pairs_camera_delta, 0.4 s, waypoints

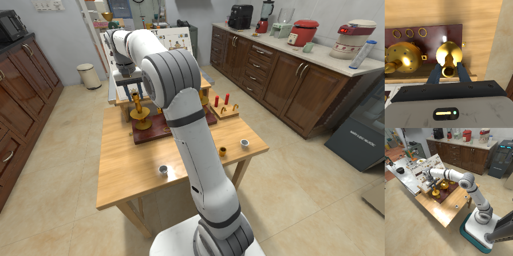R -255 -139 671, 1 73 68, -92 27 -28, 39. Base. Head -23 43. Camera 550, 0 -73 -68

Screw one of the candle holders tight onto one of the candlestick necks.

position x=+0 y=+0 z=+0 rotation rx=+0.0 ry=+0.1 rz=+0.2 grip=-39 | base forward=+0 left=+0 turn_left=+0.0 | head pan=+0.5 tilt=+0.1
